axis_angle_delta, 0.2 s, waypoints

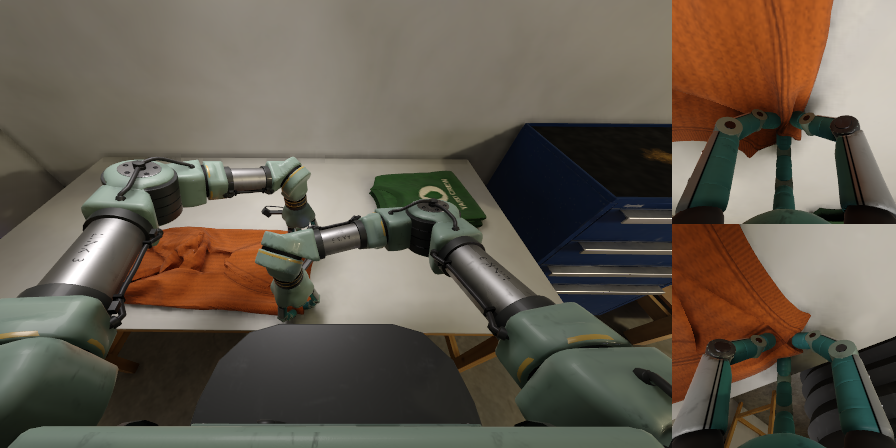R 340 98 815, 1 1 -100, -87 -50 -1, 23, tips 0 -19 145, 17 10 145, -17 10 145. L 562 108 814, 0 0 -100, 86 50 0, 11, tips 0 16 143, 11 -6 142, -10 -6 142. Base. Head 0 48. Camera 105 1 1389, 67 0 -75, 0 -100 0

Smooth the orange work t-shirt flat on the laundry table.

right position: -0.2 0.0 -0.3; rotation: -0.62 0.76 0.21 0.6; gripper: 0.6; thumb: 0.0 0.7 -0.2; index: -1.0 -0.5 -0.5; middle: 0.9 -0.6 -0.5
left position: -0.1 0.2 -0.2; rotation: -0.94 0.32 0.07 1.0; gripper: 1.2; thumb: 0.0 0.0 0.2; index: 0.1 -0.1 0.2; middle: -0.2 -0.1 0.2
base: 0.0 0.0 0.0
head: -0.1 0.0
